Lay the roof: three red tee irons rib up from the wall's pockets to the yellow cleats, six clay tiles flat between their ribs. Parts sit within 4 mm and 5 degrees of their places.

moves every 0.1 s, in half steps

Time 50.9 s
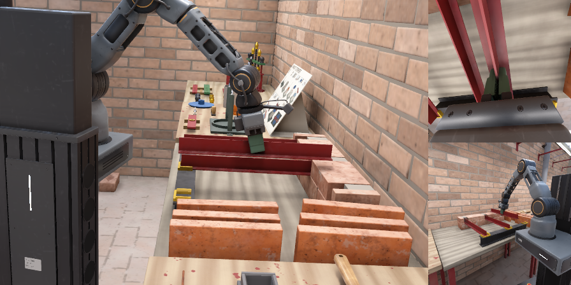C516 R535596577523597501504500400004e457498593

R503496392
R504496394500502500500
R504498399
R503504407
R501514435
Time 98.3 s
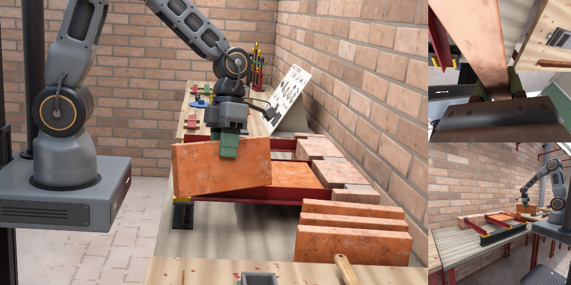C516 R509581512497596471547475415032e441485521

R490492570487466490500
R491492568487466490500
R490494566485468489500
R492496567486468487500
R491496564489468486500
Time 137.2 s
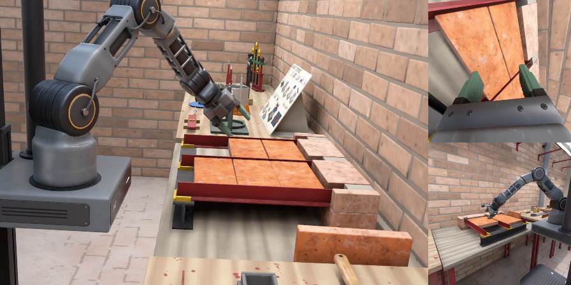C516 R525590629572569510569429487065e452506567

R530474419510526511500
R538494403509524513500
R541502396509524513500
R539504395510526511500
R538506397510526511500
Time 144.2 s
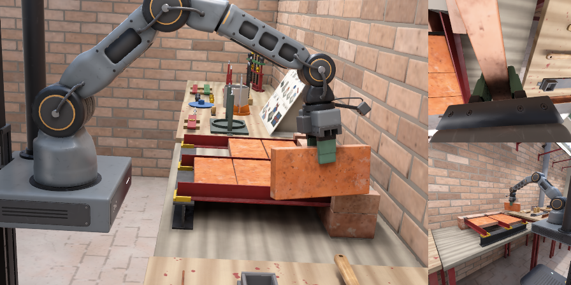C516 R563581516516598487531482407032e475503521

R452490597487472494500
R450490596486472492500
R447492597486470492500
R447490597487470490500
R448492595487470490500
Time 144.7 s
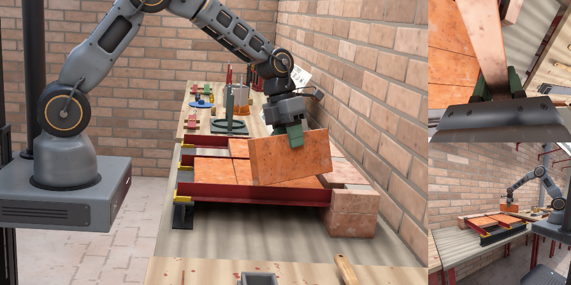C516 R550581543528594481553468422032e463495531

R448492595487470490500
R448494595488470488500
R447494597489470486500
R445494596488472488500
R443494595489472486500
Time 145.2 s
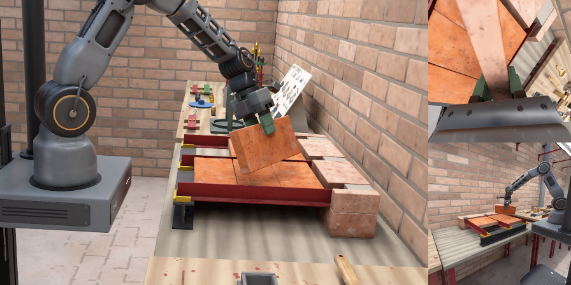C516 R536581569544588481568454444032e454492540

R444496593489470486500
R444496593489470486500
R443496595491470485500
R443498595491470485500
R443498595492470483500
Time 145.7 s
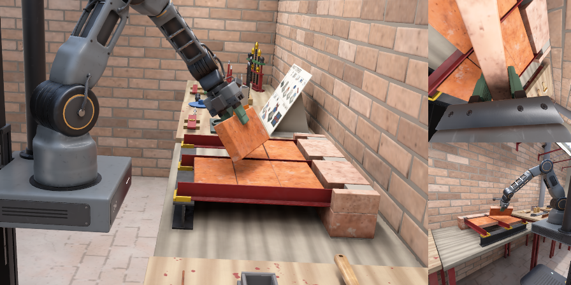C516 R521583595559580488574440469032e447493549

R443496595495470482500
R443496595497470483500
R443498595497470483500
R444500593497470483500
R449504582496472485500
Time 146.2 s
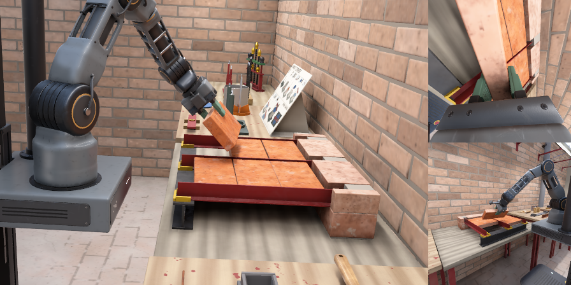C516 R507584622571570504570429492032e442496560

R458508569497476488500
R475518541498486490500
R488522517499494493500
R497514501
R498500499
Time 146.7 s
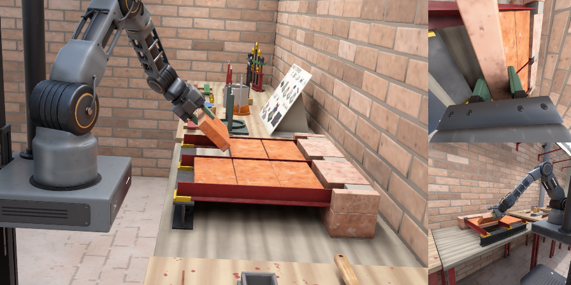C516 R501590632574566512566425502032e441501567

hold
hold
hold
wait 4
R497490497
hold
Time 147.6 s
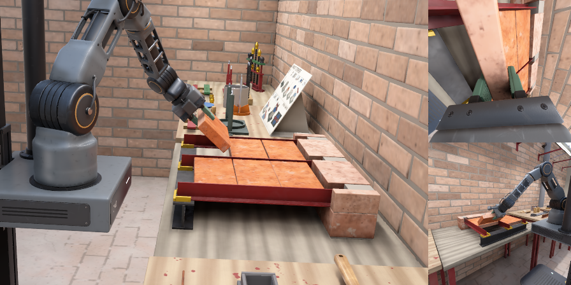C516 R501590632574566512566425502032e441501567

hold
hold
R499496497
R500502496501500494500
R500512496
R496520498
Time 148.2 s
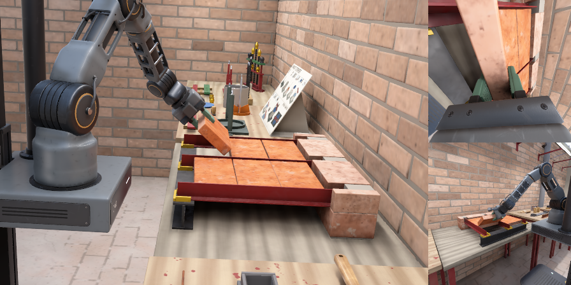C516 R501593632575565512565424502032e441502568

R496530498
R498534499
R499524497
R496510498
R496500498
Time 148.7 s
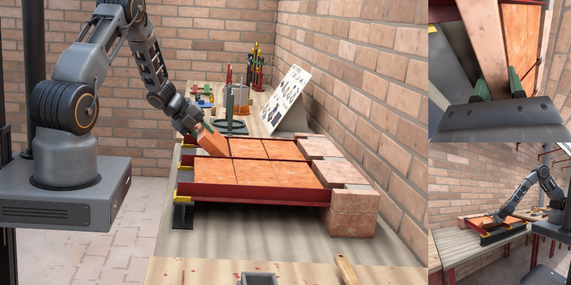C516 R501601632575565512565424502032e443506572

hold
hold
R501498498501500498540
R501498498501500498540
R501498498501500498540
R500498500501500498540
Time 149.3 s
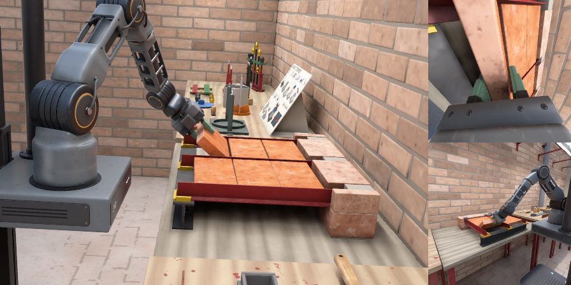C516 R501601632576564512565424502041e443507572

R498500499500500500540
R498500499500500500540
R499498497500500500533
R499498497
hold
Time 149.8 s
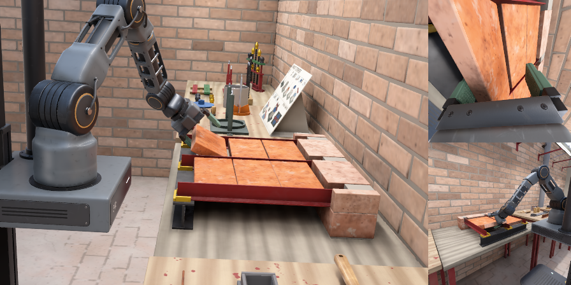C516 R501602632576564512564423502091e443507573

hold
R501502498
R503510499
R507518499
R511526501
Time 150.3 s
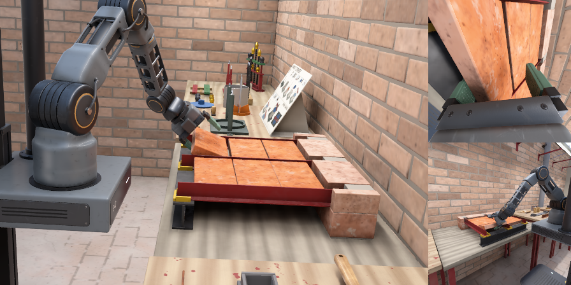C516 R501605632576564512564424502092e443508574

R511526501
R507522499
R501508498
R488492497
R477488496
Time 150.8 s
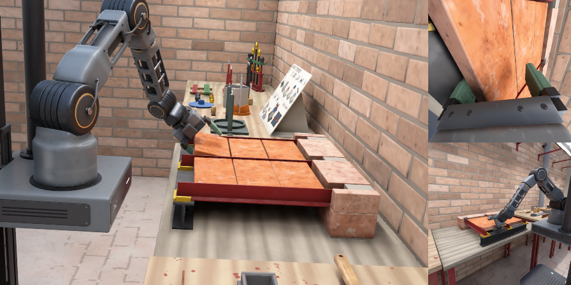C516 R502608632576564512564423502091e444511576

R469490497
R466496498
R466498498
R477498498
R487498499
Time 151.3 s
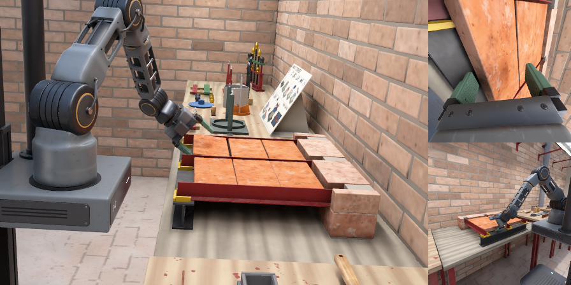C516 R495606632576564512564423502091e441509575

hold
R501502498
hold
R501494503
R501480512
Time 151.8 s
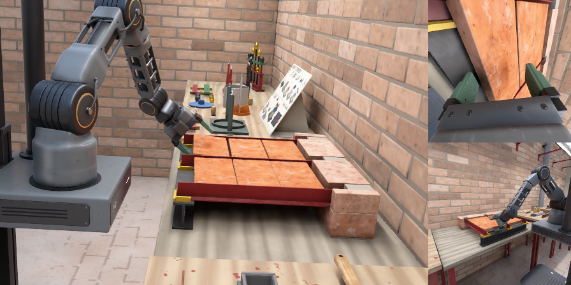C516 R495606632576564512565424502091e441509575

R509476515
R519486506
R522496501
R517500501
R511502501
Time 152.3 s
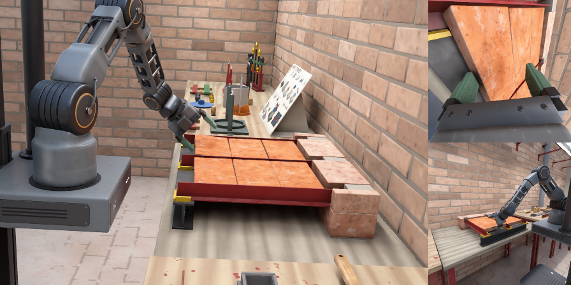C516 R498603634575565512566424502091e442508574

hold
R496492498
R483482499
R478482499
R487490500
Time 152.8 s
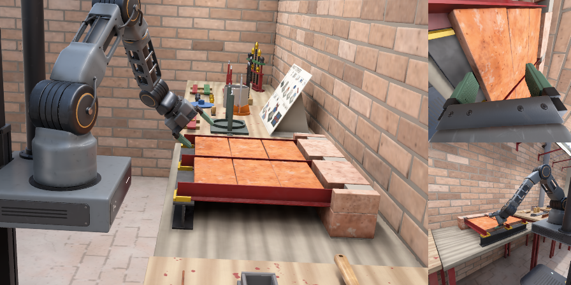C516 R495600633575564512565424502091e440506573

hold
R500500500
hold
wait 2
R500502500
hold
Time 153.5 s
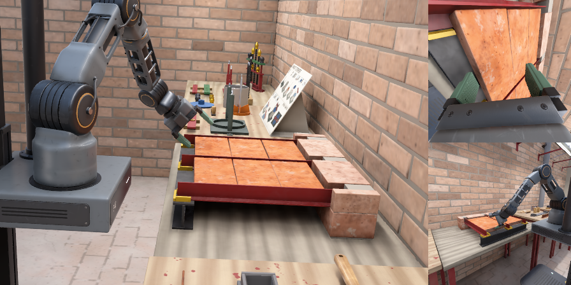C516 R495600634576564512565424502091e440506573

hold
hold
R509520509
R518538515
R519532511
